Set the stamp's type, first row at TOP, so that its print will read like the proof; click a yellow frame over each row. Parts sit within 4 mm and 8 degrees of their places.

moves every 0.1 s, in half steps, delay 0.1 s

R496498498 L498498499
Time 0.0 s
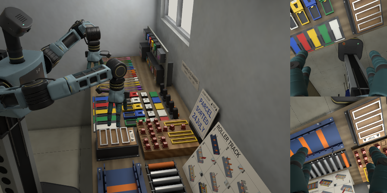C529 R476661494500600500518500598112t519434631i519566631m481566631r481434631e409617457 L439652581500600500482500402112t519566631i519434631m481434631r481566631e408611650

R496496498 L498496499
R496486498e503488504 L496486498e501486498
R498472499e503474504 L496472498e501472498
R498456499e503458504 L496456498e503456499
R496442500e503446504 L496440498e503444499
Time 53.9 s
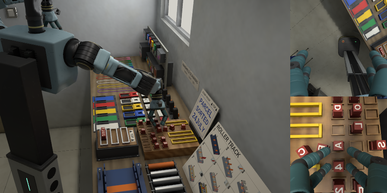C529 R525718561508589455402500482030t519477631i519523631m481522631r481477631e503635519 L375611616500600500591500458112t519566631i519434631m481434631r481566631e300570603

hold
Rt500504500i500496500m500495500r500505500
hold
Rt500504500i500496500r500505500
Rt500504500i500496500m500495500r500505500
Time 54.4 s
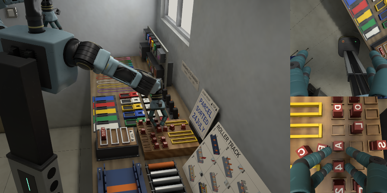C529 R525718561508589455402500482024t519480631i519521631m481519631r481481631e503635519 L375611616500600500591500458112t519566631i519434631m481434631r481566631e300570603

Rt500504500i500496500m500497500
Rt500501500i500498500m500499500r500501500
Rt500505498i500491497m500490496r500511496
Rt500512495i500481491m500479490r500522490
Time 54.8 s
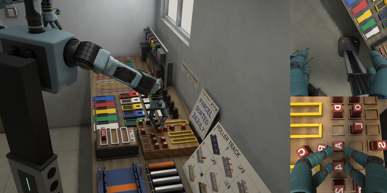C529 R525718561508589455402500482017t519484631i519517631m481517631r481483631e503635519 L375611616500600500591500458112t519566631i519434631m481434631r481566631e300570603

Rt500517492i500474487m500472485r500529485
Rt500512494i500481490m500473486r500527486
R498496499t500504498i500493497m500478490r500522489
R498482499t500497501i500503501m500488495r500512495
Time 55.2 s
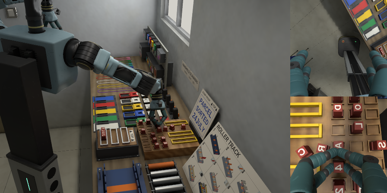C529 R525718561508589455402500482000t519493627i519504625m481515630r481485631e503635519 L375611616500600500591500458112t519566631i519434631m481434631r481566631e300570603

R498464499t500491504i500513505m500497500r500503499
R495444496t500491503i500512504m500497499
R486436491t500496501i500507502m500494498r500507497
R464444478t500505498i500493497m500485494r500515494
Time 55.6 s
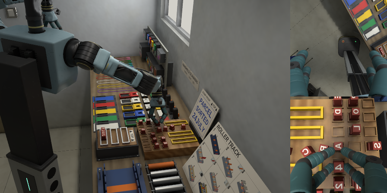C529 R525713561508589455402500482012t519485630i519513629m481516631r481484631e505633517 L375611616500600500591500458112t519566631i519434631m481434631r481566631e300570603

R438460463t500513494i500481491m500476488r500524488
R410478448t500520490i500472483m500466479r500534479
R390488438t500514493i500479488m500467481r500533481
R376494431t500507497i500489494m500473486r500527486
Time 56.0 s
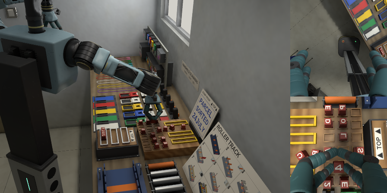C529 R516707556509589456402500482000t519493626i519503624m481515630r481485630e507630510 L375611616500600500591500458112t519566631i519434631m481434631r481566631e300570603

R370498428t500501500i500499499m500481492r500519492
R369498426t500494502i500508503m500491497r500509497
R369500426t500490503i500514505m500497499r500503499
R368500425t500491503m500497499r500503499
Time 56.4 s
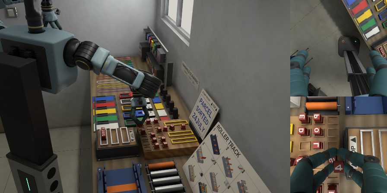C529 R497706545509589456402501482000t519490628i519506626m481516630r481485631e508629501 L375611616500600500591500458112t519566631i519434631m481434631r481566631e300570603

R367500427t500501500i500499500m500488495r500512495
R367500427t500513495i500482491m500475488r500525488
R367500427t500523488i500467479m500462476r500538476
R370500428t500521488i500470479m500460473r500540473
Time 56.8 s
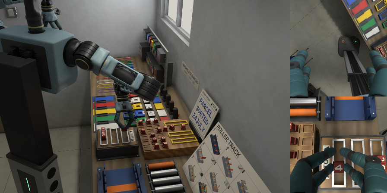C529 R478706534509589456402501482000t519492627i519505625m481515630r481485630e507630497 L375611616500600500591500458112t519566631i519434631m481434631r481566631e300570603

R377500432t500512493i500483488m500465478r500535478
R395506442t500505497i500491495m500473485r500527485
R415516455t500499501i500500499m500481492r500519492
R442526472t500493503i500509504m500491497r500509497
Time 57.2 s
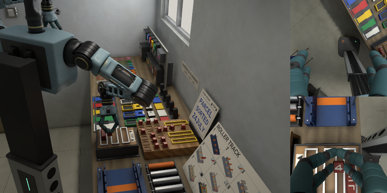C529 R460707525508589455402500482000t519492626i519503624m481515630r481485630e504635495 L375611616500600500591500458112t519566631i519434631m481434631r481566631e300570603

R465530485t500489504i500515506m500498499r500503499
R485524495500500500500m500497499r500503499
R495514497t500501499i500499500m500487495r500514495
Rt500515494i500481490m500473487r500526487
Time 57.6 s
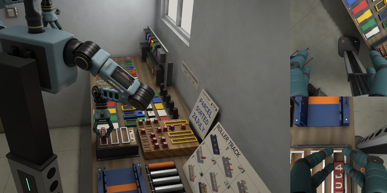C529 R454711522508589455402500482017t519482630i519515629m481517631r481484631e501639495 L375611616500600500591500458112t519566631i519434631m481434631r481566631e300570603

Rt500525486i500466477m500461474r500539474
Rt500523486i500469476m500458469r500541469
Rt500513492i500481487m500463475r500537475
R500500500499500502500t500506497i500490494m500470483r500530483
R502500501497500510500t500500501i500498499m500478489r500522489
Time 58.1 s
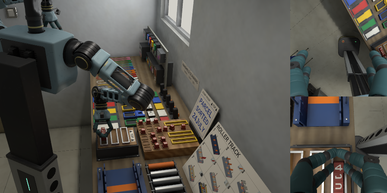C529 R454711522508589455402500482000t519493625i519503623m481515630r481485630e501640495 L375611616500600500591500458112t519566631i519434631m481434631r481566631e300570603

R503502504496500518500t500494503i500507503m500488495r500512495
R505504503497500521500t500488504i500516506m500497499r500502499
R505506503498500519500m500497499r500503499
R506508501t500501499i500499500m500485494r500515494
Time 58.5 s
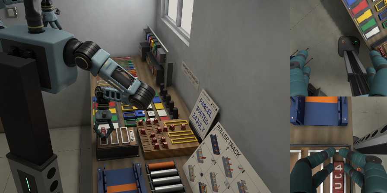C529 R454712523501588453402492482010t519485629i519511627m481516630r481484631e502638495 L375611616500600500591500458112t519566631i519434631m481434631r481566631e300570603

R504508500t500516493i500479489m500471485r500530485
R503510499502500496500t500528484i500462473m500458469r500543468
R496512498502500487500t500526483i500465471m500454462r500546461
R493512497504500482500t500517490i500477482m500458468r500542468
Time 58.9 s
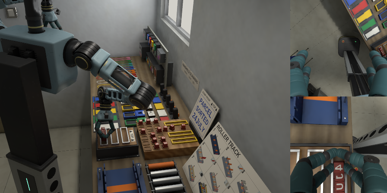C529 R455713523499588453402489482000t519493625i519502623m481515630r481486630e502637495 L375611616500600500591500458112t519566631i519434631m481434631r481566631e300570603

R490514497504500482500t500511494i500485490m500464476r500535476
R492512498503500484500t500505498i500493496m500471484r500528484
Rt500499500i500501500m500479490r500520490
Rt500493503i500510504m500488496r500511496
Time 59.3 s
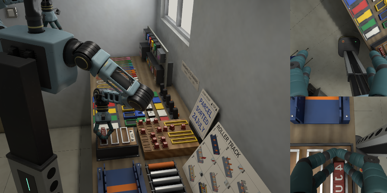C529 R454715523507589455402498482000t519492626i519503623m481515630r481486630e500640496 L375611616500600500591500458112t519566631i519434631m481434631r481566631e300570603

R499500497502500496500t500488505i500517506m500497499r500502499
R499500497t500490504i500514506m500495499r500505499
Rt500506497i500492496m500479490r500522490
Rt500522488i500470481m500463476r500537476
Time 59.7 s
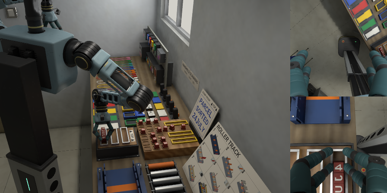C529 R454715523509589455402500482018t519481630i519516628m481516631r481484631e500641496 L375611616500600500591500458112t519566631i519434631m481434631r481566631e300570603

Rt500532480i500458466m500453460r500547460
Rt500521487i500471477m500455463r500545463
Rt500515492i500480486m500459470r500541470
Rt500509495i500488492m500465478r500535478
Rt500503499i500495497m500473485r500527485
Rt500497501i500503501m500481491r500519491
Rt500491504i500512505m500490496r500510496
Rt500488505i500518507m500497499r500503499
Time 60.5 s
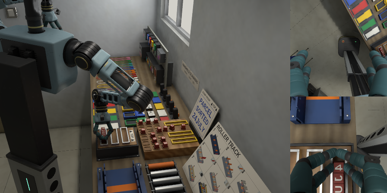C529 R454715523509589455402500482000t519491626i519503622m481515630r481485630e500641496 L375611616500600500591500458112t519566631i519434631m481434631r481566631e300570603

Rt500494503i500510505m500491497r500508497
Rt500512495i500486493m500473486r500527486
Rt500527484i500464475m500458470r500542470
Rt500530480i500460467m500453460r500547460
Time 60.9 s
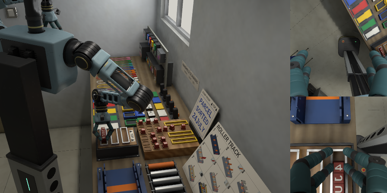C529 R454715523509589455402500482012t519485629i519513627m481515630r481485630e500641496 L375611616500600500591500458112t519566631i519434631m481434631r481566631e300570603

Rt500519486i500473476m500455462r500546461
Rt500513492i500481485m500461471r500539471
Rt500497502i500501501m500481491r500519491
Rt500482506i500522508m500504500r500496500
Rt500480507i500526509m500509501r500491501
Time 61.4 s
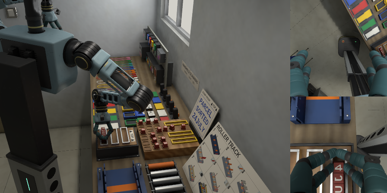C529 R454715523509589455402500482000t519491626i519503622m481515630r481485630e500641496 L375611616500600500591500458112t519566631i519434631m481434631r481566631e300570603

Rt500484505i500522508m500509501r500491501
Rt500494502m500508501r500492501
R499486497i500503501m500503500r500497500
R501470498t500501499
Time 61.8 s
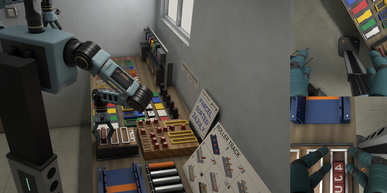C529 R454715523509589455402500482036t519473632i519526631m481524631r481476631e500641496 L375611616500600500591500458112t519566631i519434631m481434631r481566631e300570603

R511460505t500502500i500499500m500499500r500501500
R527456518i500499500
R555466538t500501500i500498500
R585480559t500501500
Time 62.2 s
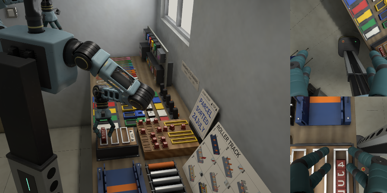C529 R456710524508589456402500482034t519475632i519525631m481524631r481477631e501639496 L375611616500600500591500458112t519566631i519434631m481434631r481566631e300570603

R608490575e524466523
R622496583
R626498588500500500500t500501499i500499500
R628498589
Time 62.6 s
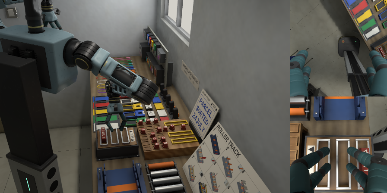C529 R472708535508589455402500482032t519476632i519524631m481523631r481477631e505635498 L375611616500600500591500458112t519566631i519434631m481434631r481566631e300570603

R628498589500498500500t500501500
R628498589
R628498589
R628498589
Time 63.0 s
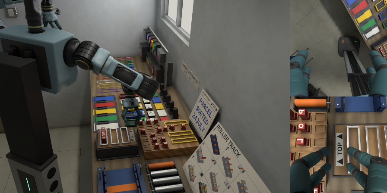C529 R491708549508589454402499482030t519477631i519523631m481523631r481477631e506633504 L375611616500600500591500458112t519566631i519434631m481434631r481566631e300570603

R626498588
R625498585
R614504577
R597510567
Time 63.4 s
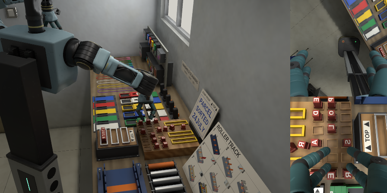C529 R511708563507589454402499482030t519477631i519523631m481523631r481477631e505633514 L375611616500600500591500458112t519566631i519434631m481434631r481566631e300570603

R570518547
R547524532
R525522517
hold
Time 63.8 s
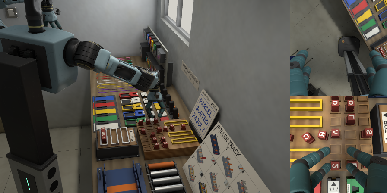C529 R522711571507589454402499482030t519477631i519523631m481523631r481477631e502633525 L375611616500600500591500458112t519566631i519434631m481434631r481566631e300570603

hold
hold
hold
hold
R500510496
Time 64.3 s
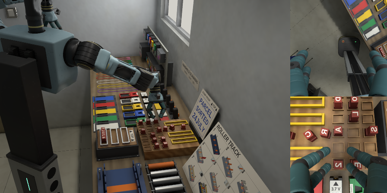C529 R523712571509589455402500481030t519477631i519523631m481523631r481477631e501634528 L375611616500600500591500458112t519566631i519434631m481434631r481566631e300570603

R500522496
R500532496
R499532497
R499524497
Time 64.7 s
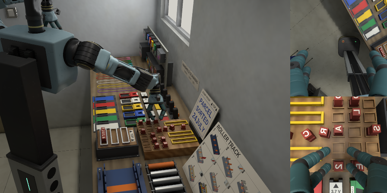C529 R523716571508589455402500481030t519477631i519523631m481523631r481477631e500635528 L375611616500600500591500458112t519566631i519434631m481434631r481566631e300570603

hold
hold
hold
hold
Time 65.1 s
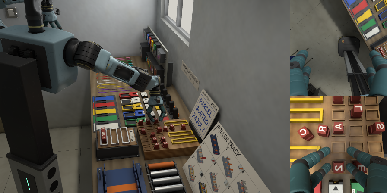C529 R523718571509589455402500481030t519477631i519523631m481523631r481477631e498636530 L375611616500600500591500458112t519566631i519434631m481434631r481566631e300570603

Rt500506500i500496500m500495500r500505500
hold
Rt500506500i500496500m500495500r500505500
Rt500504500i500496500m500495500r500505500
Ri500496500m500496500r500504500
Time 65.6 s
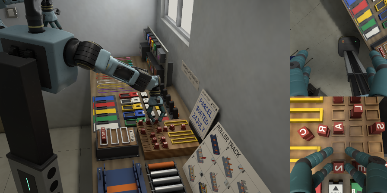C529 R523718571509589455402500481020t519483631i519520631m481519631r481481631e498636530 L375611616500600500591500458112t519566631i519434631m481434631r481566631e300570603

Ri500499500m500498500r500502500
R498496499t500505498i500495498m500494497r500507497
R498480499t500500499i500498501m500498500r500502500
R498462499t500499500i500498501m500498500r500502500
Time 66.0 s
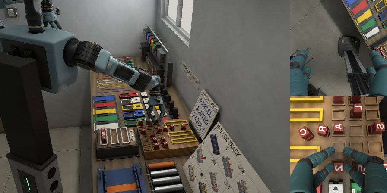C529 R523718571509589455402500481013t519487631i519516630m481517631r481484631e498636530 L375611616500600500591500458112t519566631i519434631m481434631r481566631e300570603

R495442496i500500501m500497500r500502500
R486434487r500503499
R464444469
R437460447m500496499r500504499
